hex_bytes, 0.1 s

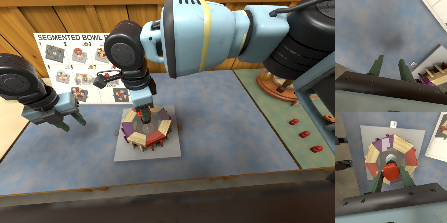R -78 317 242, 0 100 0, -36 0 93, 45. L -329 365 218, 0 100 0, 90 0 44, 43. Base. Head -4 53. Camera 456, 0 80 61, 100 0 0

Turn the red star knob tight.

7FD7FA8028037FE5267778008008008008008009BD800800800800800
